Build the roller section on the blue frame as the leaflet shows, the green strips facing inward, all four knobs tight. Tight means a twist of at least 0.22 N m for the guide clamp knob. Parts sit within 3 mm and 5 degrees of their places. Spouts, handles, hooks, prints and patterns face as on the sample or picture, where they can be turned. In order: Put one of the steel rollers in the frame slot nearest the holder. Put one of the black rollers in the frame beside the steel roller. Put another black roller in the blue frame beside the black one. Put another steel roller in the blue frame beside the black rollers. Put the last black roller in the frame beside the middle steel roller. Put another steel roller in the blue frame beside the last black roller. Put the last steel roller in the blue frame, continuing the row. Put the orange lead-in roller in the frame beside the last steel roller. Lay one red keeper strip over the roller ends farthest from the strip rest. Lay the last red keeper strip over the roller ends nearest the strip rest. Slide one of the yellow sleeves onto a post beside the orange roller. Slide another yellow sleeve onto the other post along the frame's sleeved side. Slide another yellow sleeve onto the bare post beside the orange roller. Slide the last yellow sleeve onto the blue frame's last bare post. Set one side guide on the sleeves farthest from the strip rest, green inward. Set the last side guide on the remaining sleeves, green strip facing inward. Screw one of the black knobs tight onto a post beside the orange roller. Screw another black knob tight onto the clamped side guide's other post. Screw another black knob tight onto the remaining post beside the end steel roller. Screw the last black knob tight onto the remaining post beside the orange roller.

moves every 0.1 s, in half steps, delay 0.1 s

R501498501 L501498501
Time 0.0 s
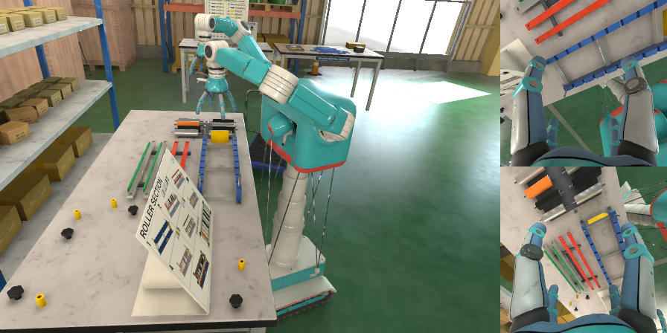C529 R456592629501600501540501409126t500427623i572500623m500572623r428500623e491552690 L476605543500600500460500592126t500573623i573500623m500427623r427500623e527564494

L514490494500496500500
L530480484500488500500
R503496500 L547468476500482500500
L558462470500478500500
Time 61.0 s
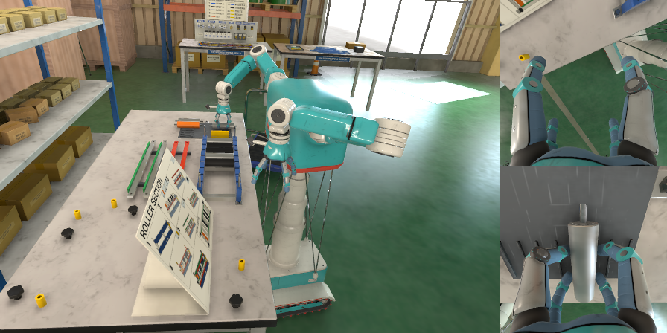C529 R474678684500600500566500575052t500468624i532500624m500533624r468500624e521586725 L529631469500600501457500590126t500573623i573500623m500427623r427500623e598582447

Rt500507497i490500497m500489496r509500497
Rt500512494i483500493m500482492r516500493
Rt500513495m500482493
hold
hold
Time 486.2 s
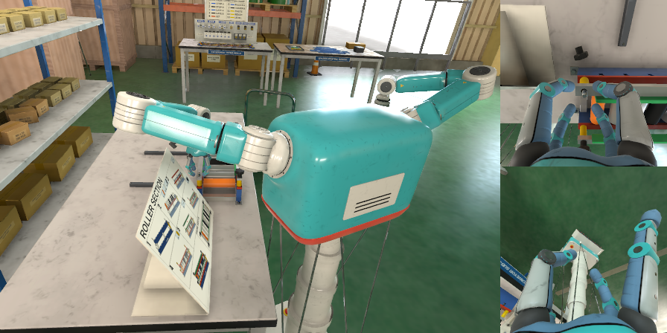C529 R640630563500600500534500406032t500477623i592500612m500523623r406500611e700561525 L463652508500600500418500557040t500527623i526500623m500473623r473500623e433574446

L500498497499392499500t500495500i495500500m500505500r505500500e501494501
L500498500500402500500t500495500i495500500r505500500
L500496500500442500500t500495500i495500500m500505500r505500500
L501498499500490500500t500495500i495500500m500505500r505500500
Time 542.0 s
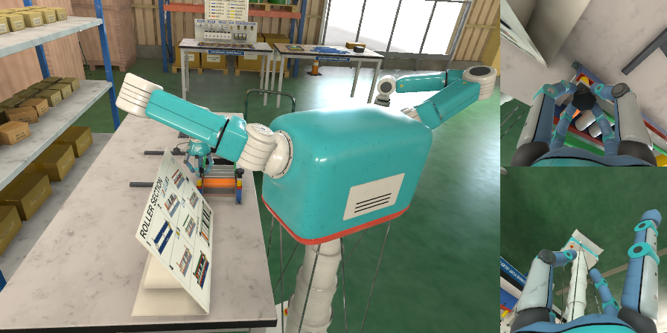C529 R640630563500600500534500406032t500477623i592500612m500523623r406500611e700561525 L464651508501600500400501497032t500522623i522500624m500477624r477500623e436564450

L499498499500546500500t500491495i486500493m500516492r515500493
L500498500500588500500t500489494i482500491m500520490r518500491e499500499
L500496500500606500500i482500491m500520490r518500491
L500496497501610501500t500489495i482500491m500521490r519500491
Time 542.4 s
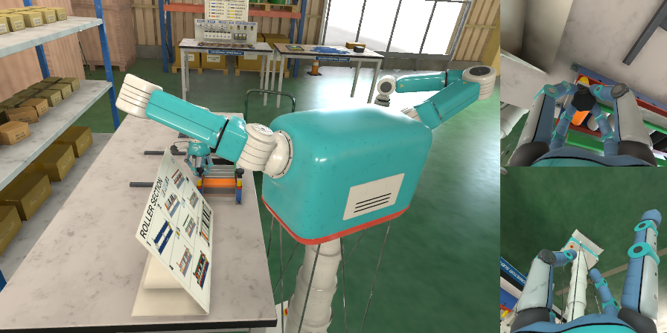C529 R640630563500600500534500406032t500477623i592500612m500523623r406500611e700561525 L463652508501600500407501536028t500520622i520500623m500479623r479500623e436565450

L500496497501612501500t500491496i484500493m500518492r516500493
L500496497501612501500r516500492e500502500
L500496497500612500500t500489495i482500491m500520491r519500491
L500496497500612500500t500487494i480500490m500522489r521500489
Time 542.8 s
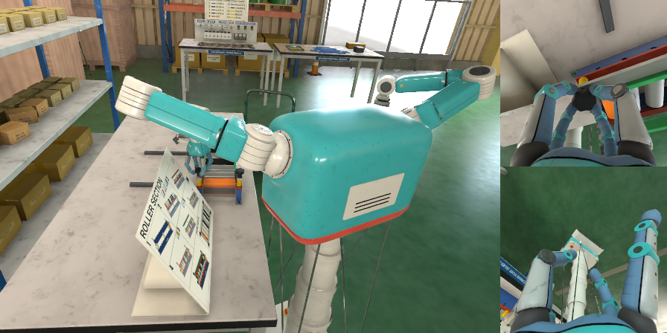C529 R640630563500600500534500406032t500477623i592500612m500523623r406500611e700561525 L463652508501600500463500593028t500521622i520500623m500479623r479500623e436566449

L500496497500610500500t500485493i478500488m500524488r523500488e499502499
L500496497503610500500
L500494497503612500500
L500494497501612501500
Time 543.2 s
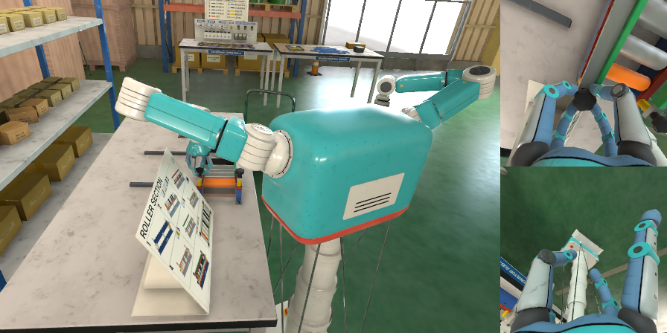C529 R640630563500600500534500406032t500477623i592500612m500523623r406500611e699561525 L463652508501600500542499591027t500521622i520500622m500479623r479500623e436567449

L500496497500610500500e500500500
L500496497500610500500
L500494497501612501500
L500494497501612501500
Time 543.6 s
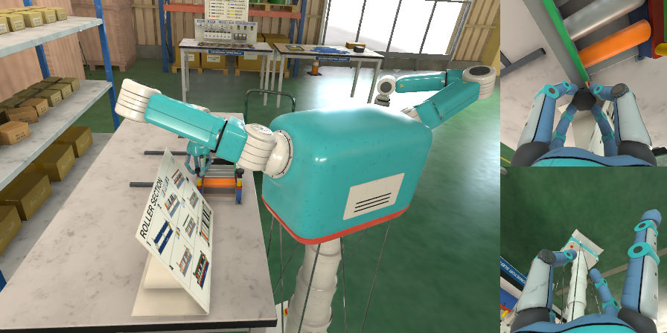C529 R640631563500600500534500406032t500477623i592500612m500523623r406500611e699561525 L464652508501600500595499532027t500521622i520500622m500479623r479500623e435568449

L500494497500612500500e499498496
L500494497500610500500
L499494496501610501500
L499494496501612501500
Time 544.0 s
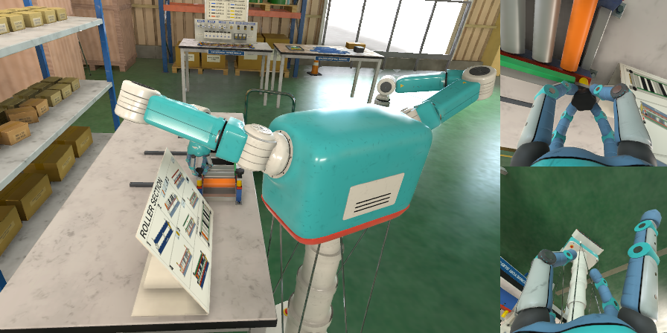C529 R640630563500600500534500406032t500477623i592500612m500523623r406500611e699561525 L464652508501600500588499453027t500521622i520500623m500479623r479500623e435568449

L499494499500612500500e500498500
L499494499500604500500
L499494499500566500500
hold
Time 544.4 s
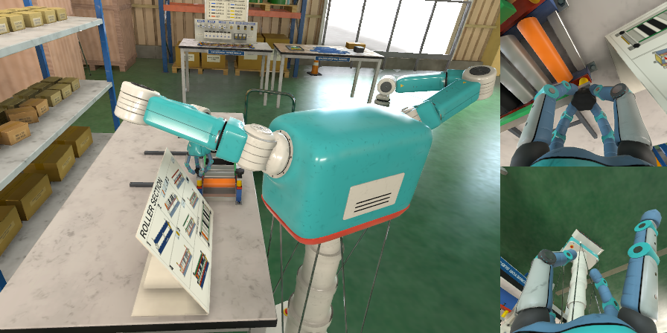C529 R640630563500600500534500406032t500477623i592500612m500523623r406500611e699561525 L464652508501600500531500405027t500520622i520500623m500479623r479500623e435569449

L499494499500504500500
hold
hold
L499494499500496500500t500489494i483500491m500518491r517500491
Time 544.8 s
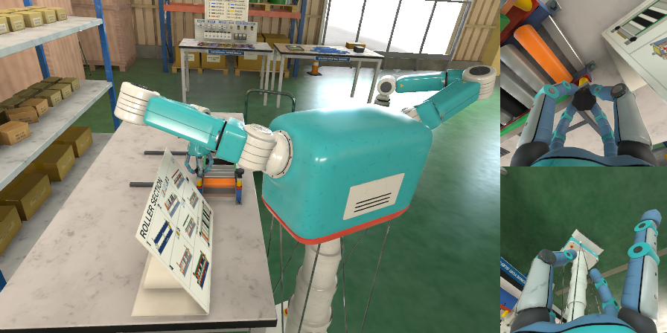C529 R640630563500600500534500406032t500477623i592500612m500523623r406500611e699561525 L464652508501600500526500403027t500520622i520500623m500479623r479500623e435569449

L499496499500494500500t500496499i494500498m500507498r506500498
L499496499500494500500t500501500i501500500m500499500r499500500
L499496499500488500500t500502500i502500500m500498500r498500500
L499498499500450500500t500503500i503500500m500497500r497500500
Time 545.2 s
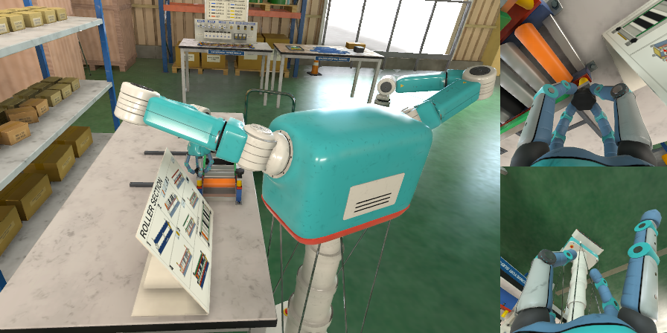C529 R640630563500600500534500406032t500477623i592500612m500523623r406500611e699561525 L464652508501600500529500404031t500522623i522500623m500478624r478500623e435569449

L499498499500412500500t500503500m500497500r497500500
L501498499500392500500m500498500e503492503
L501498499500390500500t500501500i501500500
L501496499500390500500
